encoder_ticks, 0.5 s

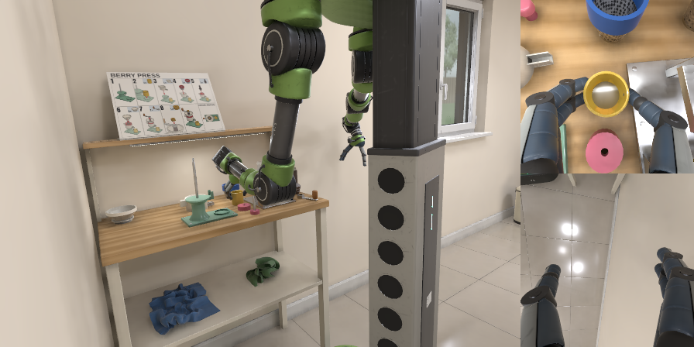R joints 57 67 15 159 105 122, 424 -768 975, 16 14 -98, 99 -7 15, 126, tips 0 -75 146, 12 74 147, -12 74 147. L joints -15 12 94 47 -84 69, 605 -19 928, 51 -26 -82, -46 -89 0, 45, tips 0 31 145, 12 -31 146, -12 -32 146. Torso joints 669. Base. Camera -379 835 1255, 69 -70 -18, -72 -69 -7
2699,2805,2213,3858,3246,3437,126,0,-75,146,12,74,147,-12,74,147,1880,2188,3116,2579,1092,2832,45,0,31,145,12,-31,146,-12,-32,146,669,0,0,2048

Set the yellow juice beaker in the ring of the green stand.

2699,2801,2223,3858,3251,3435,126,0,-75,146,12,74,147,-12,74,147,1875,2177,3203,2542,1089,2939,31,0,9,138,12,-13,142,-12,-13,141,669,0,0,2048
